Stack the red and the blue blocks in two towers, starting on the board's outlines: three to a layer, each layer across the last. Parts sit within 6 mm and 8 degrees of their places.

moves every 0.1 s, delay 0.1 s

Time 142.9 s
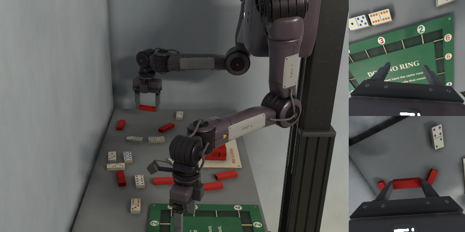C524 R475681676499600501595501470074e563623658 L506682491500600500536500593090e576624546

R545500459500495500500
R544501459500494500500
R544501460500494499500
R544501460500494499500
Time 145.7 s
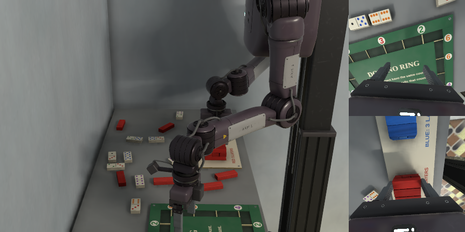C524 R537689615500600500600500497074e598617675 L506682491500600500536500593090e576623546

hold
hold
hold
R501499501
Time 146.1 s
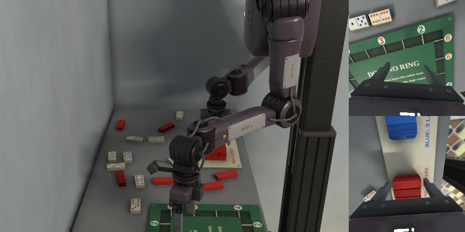C524 R537689615500600500600500497090e598617675 L506682491500600500536500593090e576624546

R501495501
R500491501
R497486504500498500500
R492482510500495500500
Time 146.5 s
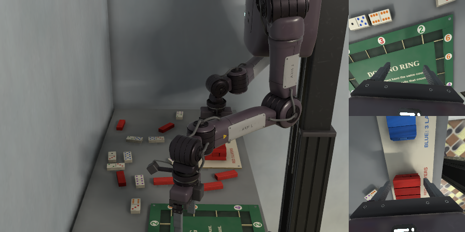C524 R537686615500600500600500498090e597617677 L506682491500600500536500593090e576623546

R483486520500489500500
R474492530500484500500
R468497537500481500500
R464499541500479501500
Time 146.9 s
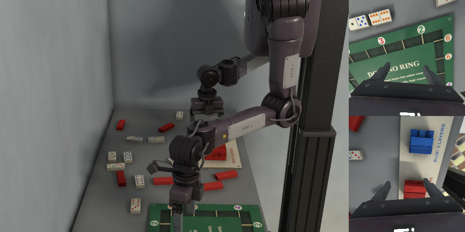C524 R527681626500600500599500517090e599616676 L506682491500600500536500593090e576624546

R463500543500478501500
R463501544500478500500
R462502544500478500500
R462504543501477500500
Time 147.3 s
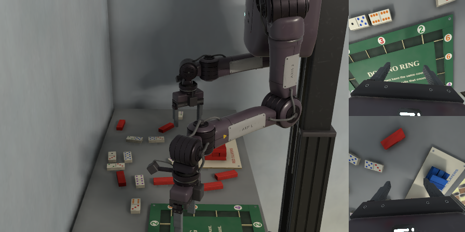C524 R508681647500600499585500552090e598620658 L506682491500600500536500593090e576623546

R465511541501478501500
R468517538500481501500
R476518528500486500500
R484515518500491501500
